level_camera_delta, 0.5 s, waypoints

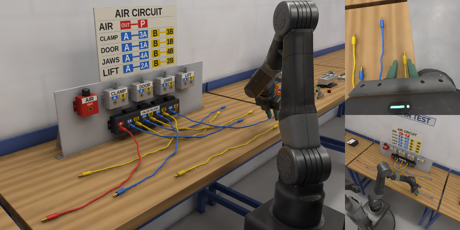R 440 495 1345, 36 87 35, 69 0 -72, 26. Base. Camera 555, 0 34 94, 100 1 0

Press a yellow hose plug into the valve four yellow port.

R505505499500503500500
